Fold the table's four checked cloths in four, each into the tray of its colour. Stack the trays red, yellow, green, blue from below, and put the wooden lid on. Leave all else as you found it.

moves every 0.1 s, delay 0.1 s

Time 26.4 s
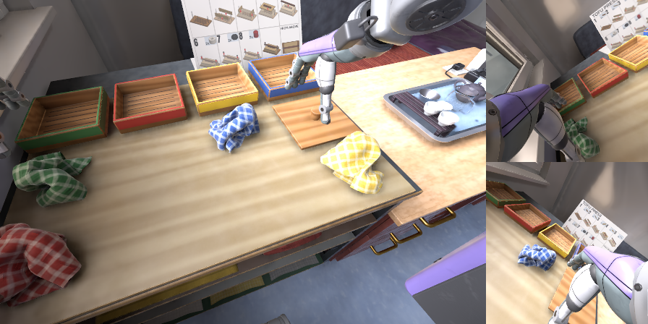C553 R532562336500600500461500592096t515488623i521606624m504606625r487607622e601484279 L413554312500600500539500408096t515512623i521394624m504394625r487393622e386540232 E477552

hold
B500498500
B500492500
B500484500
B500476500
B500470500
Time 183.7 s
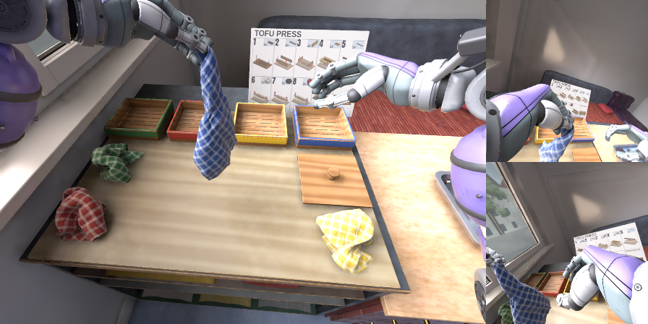C550 R536555334417554512508490599035t515523624i521572625m504573625r487573622e594584256 L485536340585553500498504400000t514454625i521448626m502446628r487453622e402561276 E500550

R501533496500504510500i501500500 L506500500
R500535496500504510500i500501500e479525466 L506500500
R500536496500504510500 L506500500
R500537496500504510500 L505500500
R500534497500504509500 L505500500
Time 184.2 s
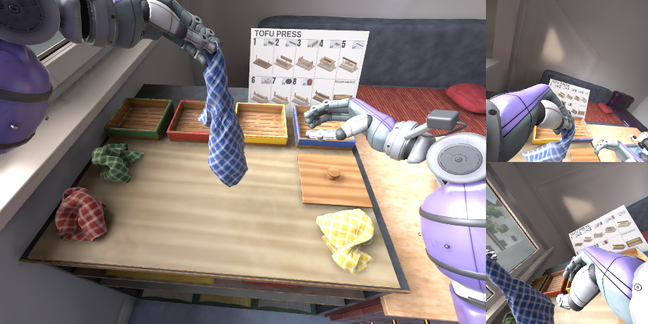C550 R536572332409537518516493598035t515522624i521572625m504572625r487572622e585597239 L488536340585553500498504400000t514454625i521448626m502446628r487453622e404562278 E500550

R500524498500503506500 L504499500
R500512499500501503500
R500504500
hold
R500500500
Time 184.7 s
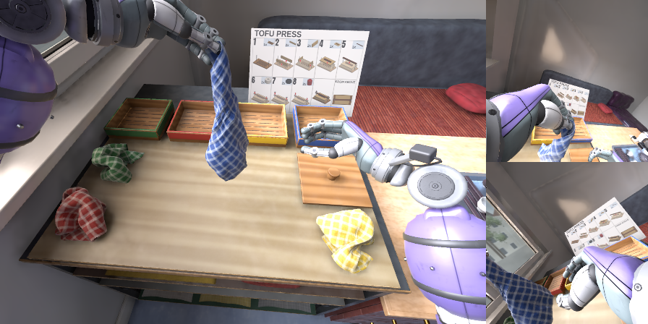C550 R536581332407530521520494598035t515522624i521572625m504572625r487572622e580601230 L490535340585553500498504400000t514454625i521448626m502446628r487453622e405562279 E500550

hold
hold
hold
hold
hold
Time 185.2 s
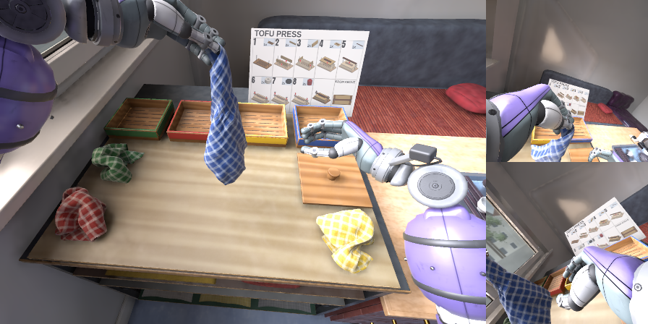C550 R536581332407530521520494598035t515522624i521572625m504572625r487572622e580601230 L490535340585553500498504400000t514454625i521448626m502446628r487453622e405562279 E500550

hold
hold
hold
hold
hold
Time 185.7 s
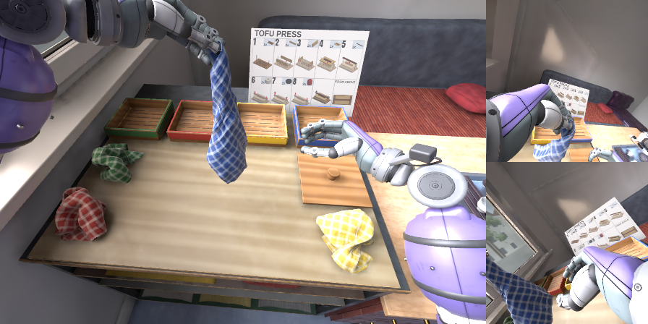C550 R536581332407530521520494598035t515522624i521572625m504572625r487572622e580601230 L490535340585553500498504400000t514454625i521448626m502446628r487453622e405562279 E500550

hold
hold
hold
hold
hold
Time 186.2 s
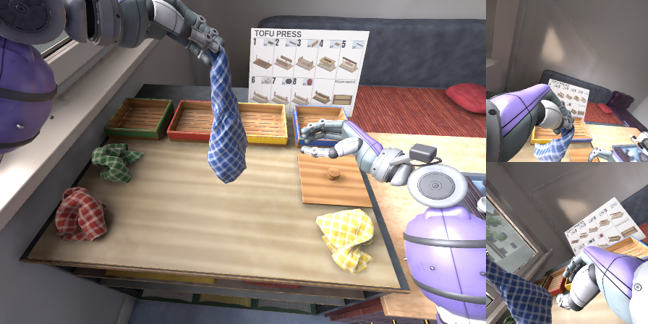C550 R536581332407530521520494598035t515522624i521572625m504572625r487572622e580601230 L490535340585553500498504400000t514454625i521448626m502446628r487453622e405562279 E500550

hold
hold
hold
hold
hold
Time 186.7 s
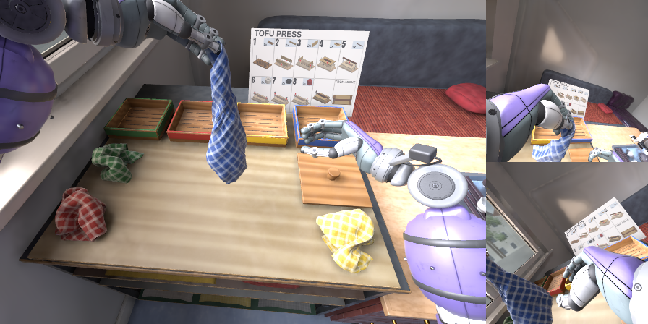C550 R536581332407530521520494598035t515522624i521572625m504572625r487572622e580601230 L490535340585553500498504400000t514454625i521448626m502446628r487453622e405562279 E500550

hold
hold
hold
hold
hold
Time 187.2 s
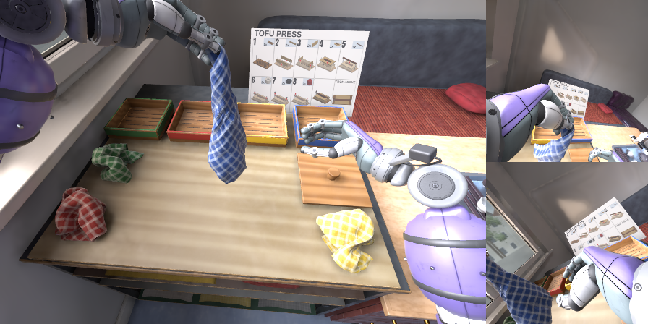C550 R536581332407530521520494598035t515522624i521572625m504572625r487572622e580601230 L490535340585553500498504400000t514454625i521448626m502446628r487453622e405562279 E500550

hold
hold
L499501499502503500500
L498501499504507500500
L496500499507511499500
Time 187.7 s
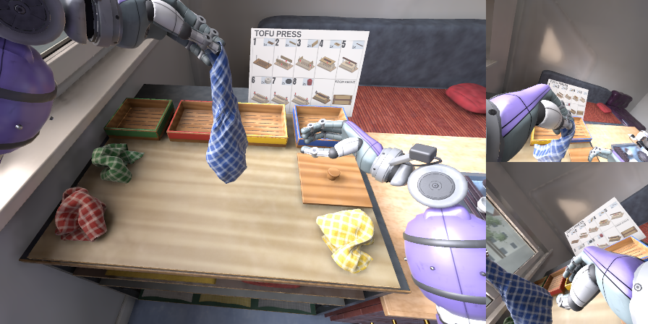C550 R536581332407530521520494598035t515522624i521572625m504572625r487572622e580601230 L489536340585553499495506400000t514454625i521448626m502446628r487453622e404562279 E500550

L495500498508514499500
L494500498509515499500
L495500498510515499500
L496499498510515499500t509461475i497524487
L496500498510516499500
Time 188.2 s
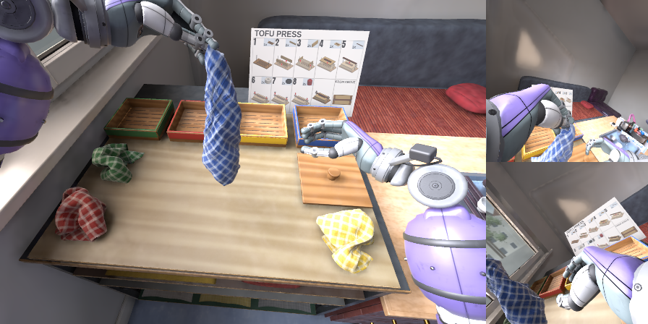C550 R536581332407530521520494598035t515522624i521572625m504572625r487572622e580601230 L487536338584553486471521407000t512450623i522449625m502447627r487453622e404564277 E500550

L496500497510516499500t509461476
L497500497510516499500
L498500497510516500500
L498499498510516500500
L498500498509515500500
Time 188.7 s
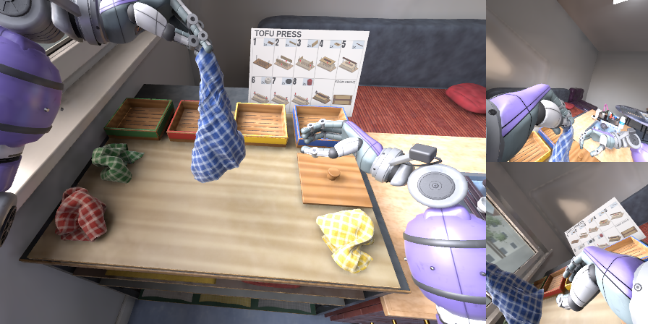C550 R536581332407530521520494598035t515522624i521572625m504572625r487572622e580601230 L485536336578556472447537423000t512448623i522450625m502446627r487453622e408566280 E500550

L499500498509515499500
L500500497509516499500
L501500497510516500500
L501499498510515500500
L501499498510515500500
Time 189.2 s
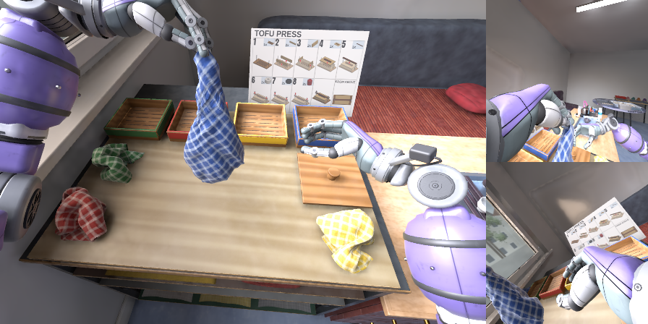C550 R536581332407530521520494598035t515522624i521572625m504572625r487572622e580601230 L485536335570560462430548448000t512448623i522451625m501445628r487453622e415564285 E500550

L501500497509516500500
L501500497509516500500
L502499497509516500500
L501499497510515500500
L501499497510515499500
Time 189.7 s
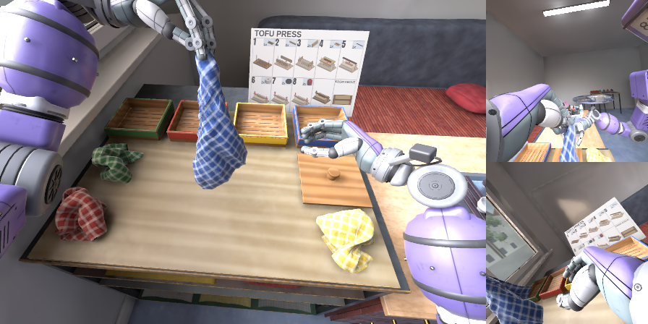C550 R536581332407530521520494598035t515522624i521572625m504572625r487572622e580601230 L485536333558567454419555478000t512447622i521451625m501445628r487453622e423559292 E500550

L501499497509515500500
L501499497509516500500
L502500497510516500500e510481510
L502500497510516499500t509464477e506479508
L500499497509515500500
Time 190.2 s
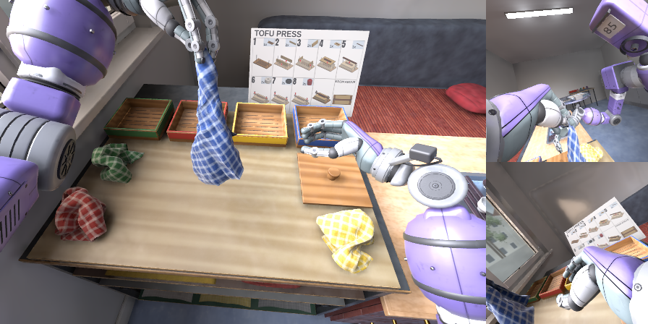C550 R536580332407530521520494598035t515522624i521572625m504572625r487572622e580601230 L485536331546575452419557510000t512447622i521452624m501444628r487453622e430551297 E500550

L500498497507512500500e506482506
L501500498505509500500
L500500499503505500500
hold
L500500500
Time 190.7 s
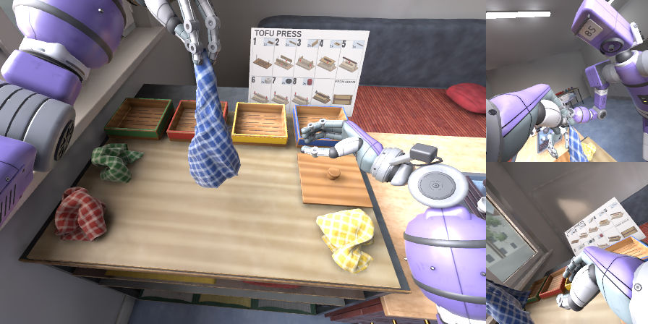C550 R536580332407530521520494598035t515522624i521572625m504572625r487572622e580601230 L485535330538579452422556529000t512447622i521452624m501444628r487453622e433543300 E500550

hold
hold
hold
hold
hold
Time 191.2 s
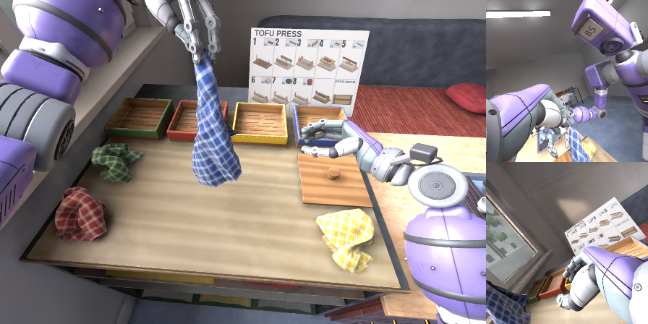C550 R536580332407530521520494598035t515522624i521572625m504572625r487572622e580601230 L485535330538579452422555529000t512447622i521452624m501444628r487453622e433543300 E500550

hold
hold
hold
hold
hold
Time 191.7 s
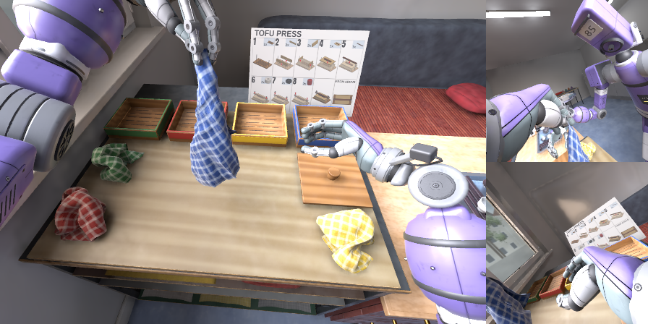C550 R536580332407530521520494598035t515522624i521572625m504572625r487572622e580601230 L485535330538579452422555529000t511447622i521452624m501444628r487453622e433543300 E500550

hold
hold
Lm504521489
hold
hold
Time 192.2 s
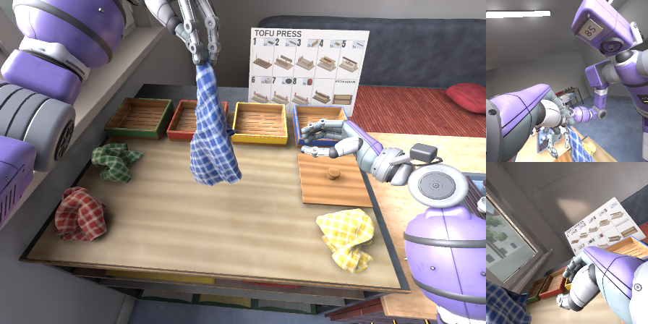C550 R536580332407530521520494598035t515522624i521572625m504572625r487572622e580601230 L485535330538579452422555529000t510446622i521452624m501443629r487453622e433543300 E500550

Lt511468479
hold
hold
hold
hold
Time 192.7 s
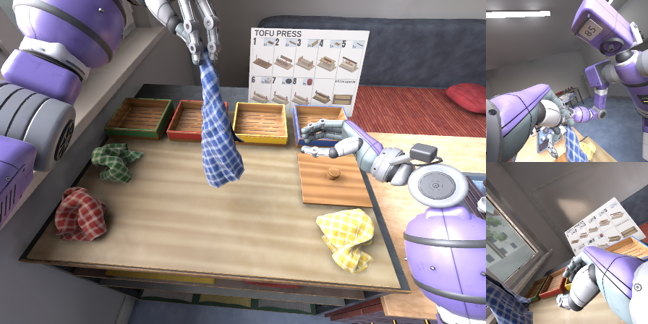C550 R536580332407530521520494598035t515522624i521572625m504572625r487572622e580601230 L485535330538579452422555529000t510443621i521453624m504441630r487453622e433543300 E500550

hold
hold
hold
hold
hold
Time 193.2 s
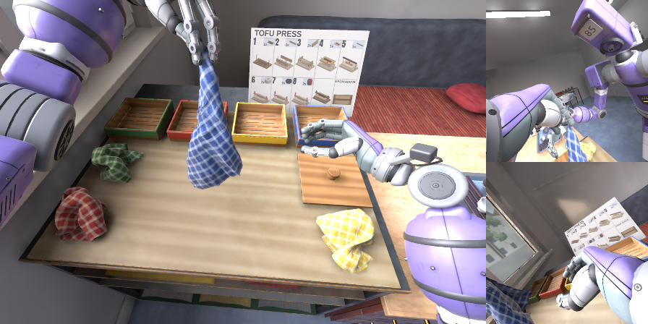C550 R536580332407530521520494598035t515522624i521572625m504572625r487572622e580601230 L485535330538579452422555529000t510443621i521453624m504441630r487453622e433543300 E500550

hold
hold
hold
hold
hold
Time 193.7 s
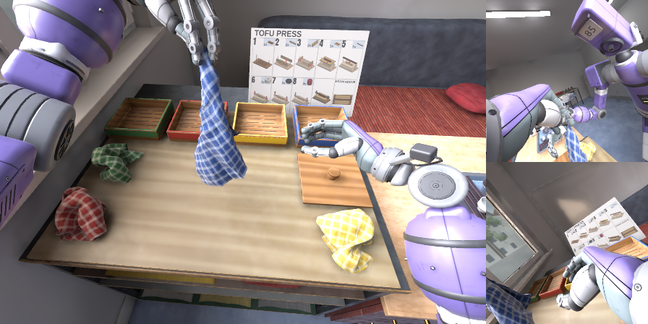C550 R536580332407530521520494598035t515522624i521572625m504572625r487572622e580601230 L485535330538579452422555529000t510443621i521453624m504441630r487453622e433543300 E500550

hold
hold
hold
hold
hold
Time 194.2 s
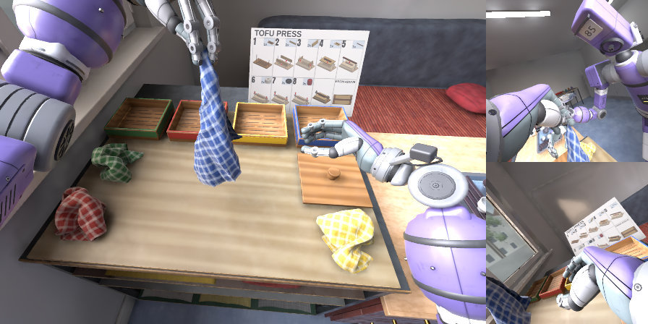C550 R536580332407530521520494598035t515522624i521572625m504572625r487572622e580601230 L485535330538579452422555529000t510443621i521453624m504441630r487453622e433543300 E500550

hold
hold
hold
hold
hold
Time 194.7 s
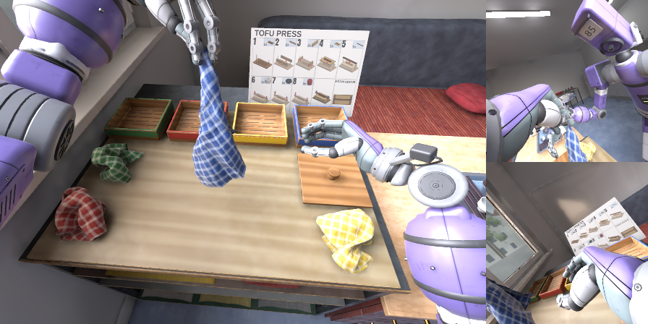C550 R536580332407530521520494598035t515522624i521572625m504572625r487572622e580601230 L485535330538579452422555529000t510443621i521453624m504441630r487453622e433543300 E500550

hold
hold
hold
hold
hold
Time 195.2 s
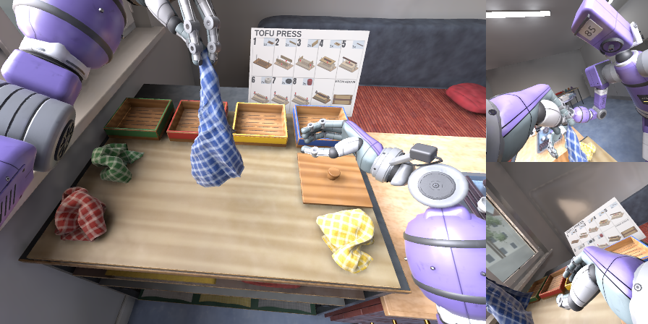C550 R536580332407530521520494598035t515522624i521572625m504572625r487572622e580601230 L485535330538579452422555529000t510443621i521453624m504441630r487453622e433543300 E500550

hold
hold
hold
hold
hold
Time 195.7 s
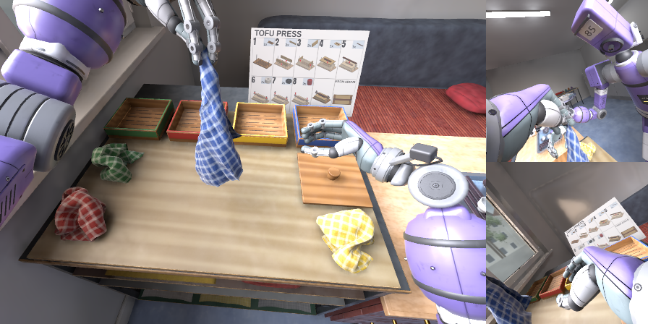C550 R536580332407530521520494598035t515522624i521572625m504572625r487572622e580601230 L485535330538579452422555529000t510443621i521453624m504441630r487453622e433543300 E500550

hold
hold
hold
hold
hold
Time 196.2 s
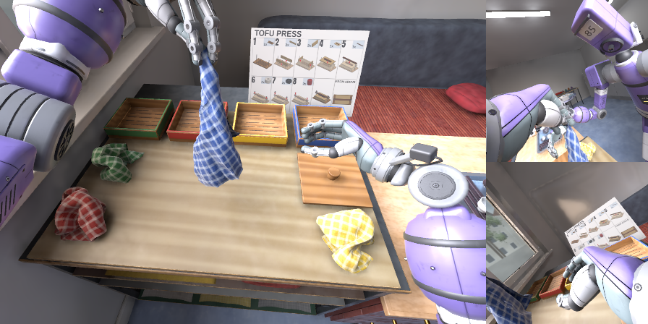C550 R536580332407530521520494598035t515522624i521572625m504572625r487572622e580601230 L485535330538579452422555529000t510443621i521453624m504441630r487453622e433543300 E500550

hold
hold
hold
hold
hold
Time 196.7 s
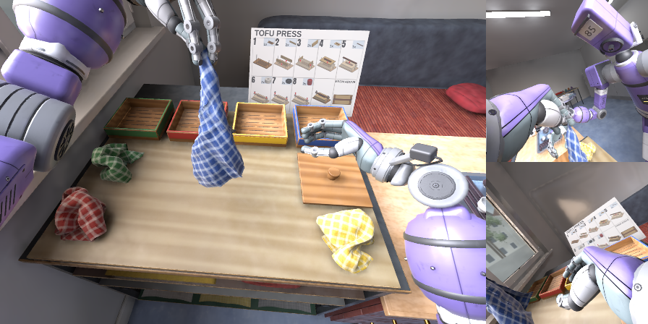C550 R536580332407530521520494598035t515522624i521572625m504572625r487572622e580601230 L485535330538579452422555529000t510443621i521453624m504441630r487453622e433543300 E500550

hold
hold
hold
hold
hold
hold
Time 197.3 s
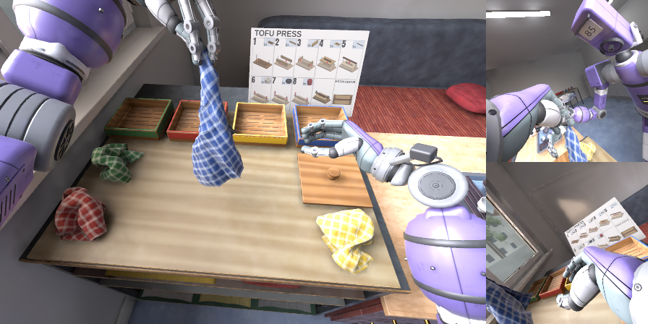C550 R536580332407530521520494598035t515522624i521572625m504572625r487572622e580601230 L485535330538579452422555529000t510443621i521453624m504441630r487453622e433543300 E500550

hold
hold
hold
hold
hold
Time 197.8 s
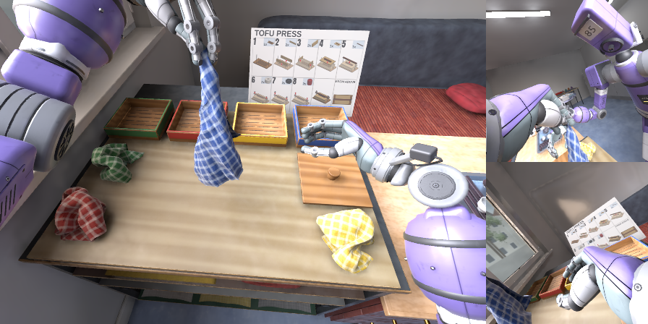C550 R536580332407530521520494598035t515522624i521572625m504572625r487572622e580601230 L485535330538579452422555529000t510443621i521453624m504441630r487453622e433543300 E500550

hold
hold
hold
hold
hold
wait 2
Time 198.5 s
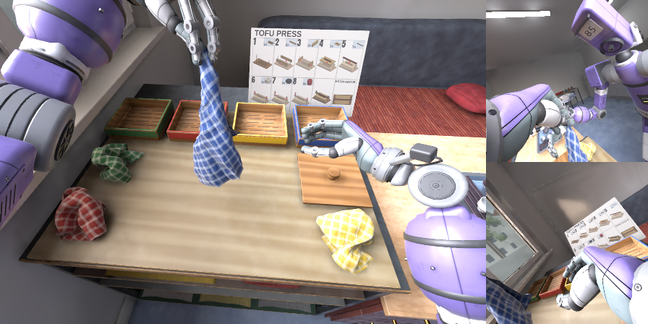C550 R536580332407530521520494598035t515522624i521572625m504572625r487572622e580601230 L485535330538579452422555529000t510443621i521453624m504441630r487453622e433543300 E500550

hold
hold
hold
hold
hold
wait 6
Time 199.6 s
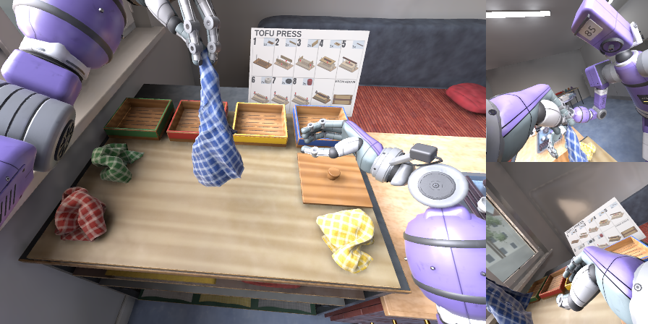C550 R536580332407530521520494598035t515522624i521572625m504572625r487572622e580601230 L485535330538579452422555529000t510443621i521453624m504441630r487453622e433543300 E500550

hold
hold
hold
hold
hold
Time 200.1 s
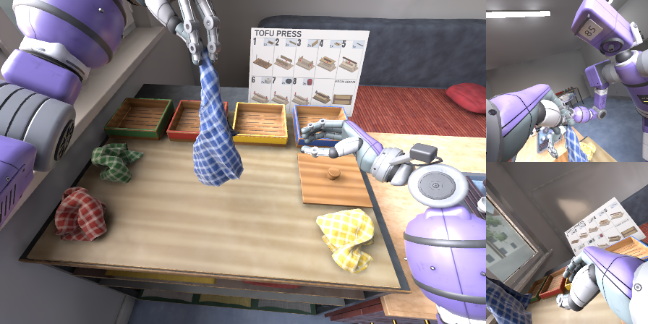C550 R536580332407530521520494598035t515522624i521572625m504572625r487572622e580601230 L485535330538579452422555529000t510443621i521453624m504441630r487453622e433543300 E500550

hold
hold
hold
hold
hold
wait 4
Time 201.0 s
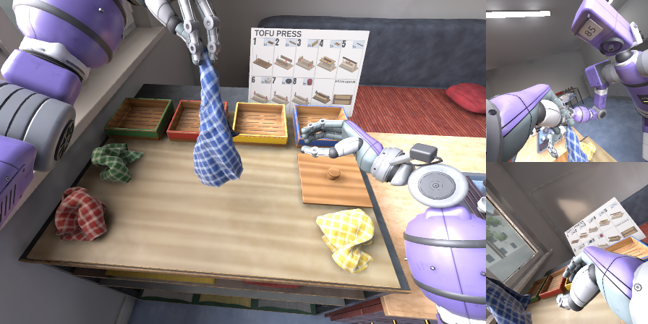C550 R536580332407530521520494598035t515522624i521572625m504572625r487572622e580601230 L485535330538579452422555529000t510443621i521453624m504441630r487453622e433543300 E500550

hold
hold
hold
hold
hold
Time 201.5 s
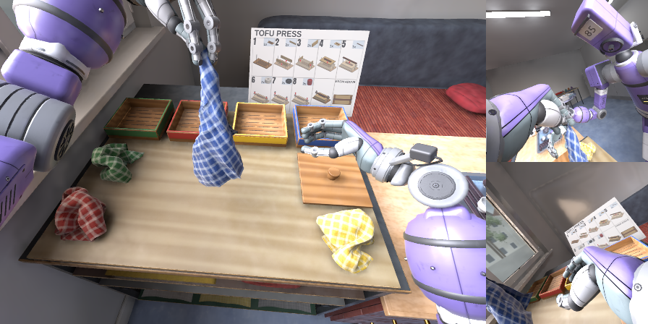C550 R536580332407530521520494598035t515522624i521572625m504572625r487572622e580601230 L485535330538579452422555529000t510443621i521453624m504441630r487453622e433543300 E500550

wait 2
R492500504499499502500t500497500i500503500m500502500r500502500
R483500508499497504500
R472499512499495506500i500502500
R466499515499494507500
R463499516499494508500
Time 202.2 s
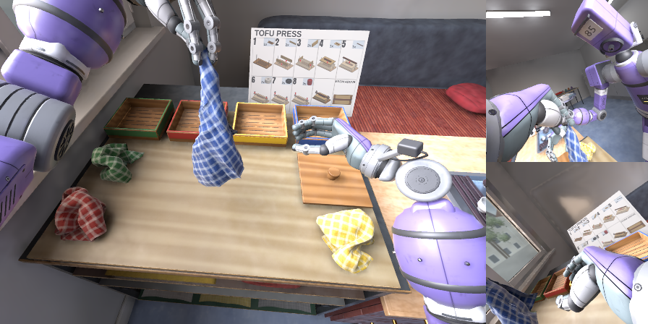C550 R530580334405526517516496599040t515520624i521574625m504574625r487574622e577602235 L485535330538579452422555529000t510443621i521453624m504441630r487453622e433543300 E500550

R465500514499494508500
R469500511499494508500
R472500509498494507500
R475500506499494506500
R477501503499496505500e491499508
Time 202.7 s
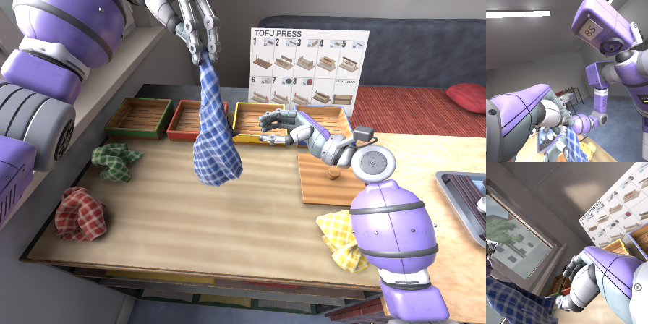C550 R512579341401512505505500600040t515520624i521574625m504574625r487574622e567603245 L485535330538579452422555529000t510443621i521453624m504441630r487453622e433543300 E500550

R481501501e499498504
R482500500e499499503
R483500500500500500500e496500503
R483500500e497500504
R485500500e501499504
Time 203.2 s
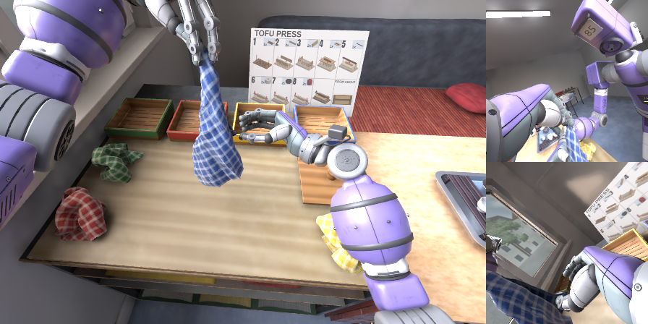C550 R502580342400508501501501600040t515520624i521574625m504574625r487574622e564602248 L485535330538579452422555529000t510443621i521453624m504441630r487453622e433543300 E500550

R486500499e502499503
R488500499
R491501499
R494501499
R497501499
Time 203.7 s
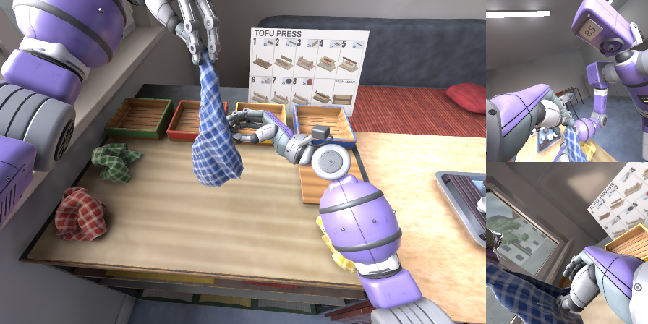C550 R495580341400508501501501600040t515520624i521574625m504574625r487574622e564602249 L485535330538579452422555529000t510443621i521453624m504441630r487453622e433543300 E500550

hold
hold
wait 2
R499501500
R498502500
R498503499
